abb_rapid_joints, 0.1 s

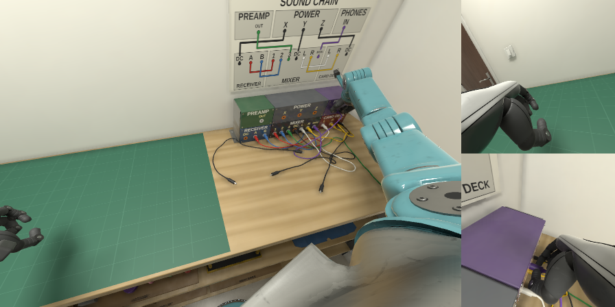R joints 53 61 -5 40 22 -71 86, 455 -805 97, 44 -3 -90, -40 -90 -17, 1, tips 17 35 107, 19 57 109, 6 45 62. L joints 31 54 -31 130 17 -69 78, 525 242 119, 38 -28 -88, -90 -32 -29, 12, tips 17 -28 107, 17 -66 108, 6 -44 74. Torso joints 272. Base. Head -33 45. Camera 150 -44 510, 59 -39 -71, -55 -84 0
T_ROB_R: MoveAbsJ [53.3,60.8,-4.9,39.7,21.6,-70.8,85.9], vmax, fine, tool0;
T_ROB_R: g_MoveTo 1.1;
T_ROB_R: Set_thumb [16.8,34.5,106.7];
T_ROB_R: Set_index [18.5,56.6,108.5];
T_ROB_R: Set_middle [6.1,44.7,62.4];
T_ROB_L: MoveAbsJ [30.8,53.9,-31.0,130.4,16.9,-69.0,77.8], vmax, fine, tool0;
T_ROB_L: g_MoveTo 11.8;
T_ROB_L: Set_thumb [17.5,-28.1,106.7];
T_ROB_L: Set_index [17.5,-66.2,107.8];
T_ROB_L: Set_middle [6.0,-43.6,73.8];
Set_torso [272.3];
Set_base [0.0,0.0,0.0];
Set_head [-33.1,45.0];

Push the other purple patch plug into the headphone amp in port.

T_ROB_R: MoveAbsJ [48.7,62.9,-2.5,45.1,23.8,-73.8,86.9], vmax, fine, tool0;
T_ROB_R: g_MoveTo 0.8;
T_ROB_R: Set_thumb [17.1,34.9,106.0];
T_ROB_R: Set_index [18.8,55.8,106.7];
T_ROB_R: Set_middle [6.1,44.6,62.5];
T_ROB_L: MoveAbsJ [30.7,53.9,-31.0,130.4,16.9,-68.9,77.9], vmax, fine, tool0;
T_ROB_L: g_MoveTo 11.7;
T_ROB_L: Set_thumb [16.7,-28.0,106.7];
T_ROB_L: Set_index [17.1,-66.4,107.6];
T_ROB_L: Set_middle [5.7,-43.9,73.8];
Set_base [0.1,-0.1,0.0];
Set_head [-33.2,45.0];
